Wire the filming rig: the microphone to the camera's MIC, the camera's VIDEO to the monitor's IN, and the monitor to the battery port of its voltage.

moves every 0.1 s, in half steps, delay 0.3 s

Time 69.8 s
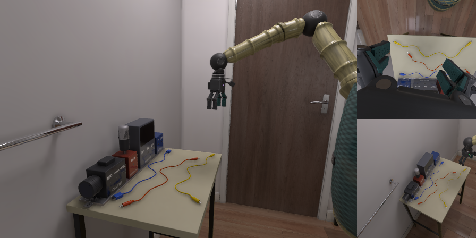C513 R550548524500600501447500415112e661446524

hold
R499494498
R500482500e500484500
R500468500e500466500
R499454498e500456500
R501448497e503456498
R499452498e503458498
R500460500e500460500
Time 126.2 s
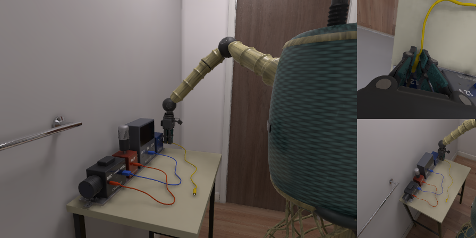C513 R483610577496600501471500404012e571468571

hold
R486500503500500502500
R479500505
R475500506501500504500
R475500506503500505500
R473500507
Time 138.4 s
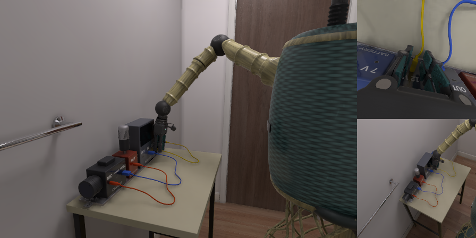C513 R471610542489599503471500404027e559467564

R551426481500500500540e568456510
R561428481500500500540e574454508
R565438480500500498539e571458505
R555452482e561468504
R540466486e544480502
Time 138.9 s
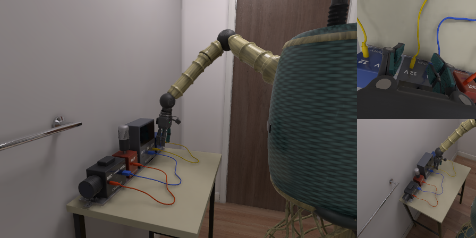C513 R479597540488599503471500404073e570458565

R519484493
R505496497
hold
hold
hold
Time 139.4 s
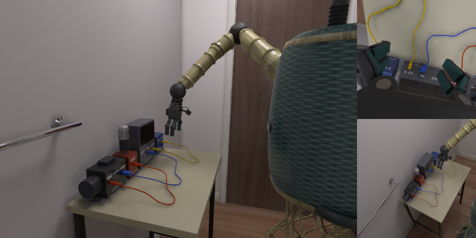C513 R492585536488599503471500404112e584450566

hold
hold
hold
hold
hold
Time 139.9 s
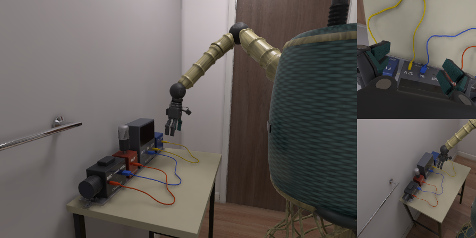C513 R492585536489599503471500404112e584450566

hold
hold
hold
hold
hold
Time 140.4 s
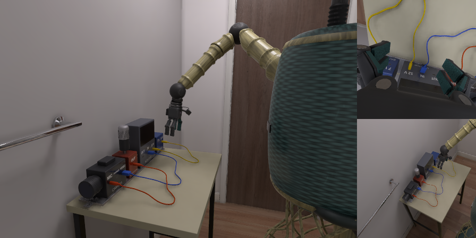C513 R492585536489599503471500404112e584450566

hold
hold
hold
hold
hold
